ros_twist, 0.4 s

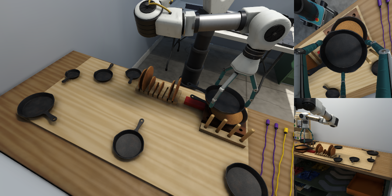R 487 -135 145, 0 -1 -100, 99 -13 1, 159, tips 0 -83 200, 75 45 199, -75 44 200. Base. Camera 845 -577 596, -66 18 -73, 20 98 6

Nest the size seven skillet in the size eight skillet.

twist: {linear: {x: 0.001, y: 0.000, z: -0.004}, angular: {x: 0.00, y: 0.00, z: 0.01}}
gripper: {position: 0.144}
thumb: {thumb_x: -0.003, thumb_y: -0.001, thumb_z: 0.000}
index: {index_x: 0.000, index_y: 0.000, index_z: 0.000}
middle: {middle_x: 0.000, middle_y: 0.005, middle_z: 0.000}
cmd_vel: {linear: {x: 0.000, y: 0.000}, angular: {z: 0.000}}
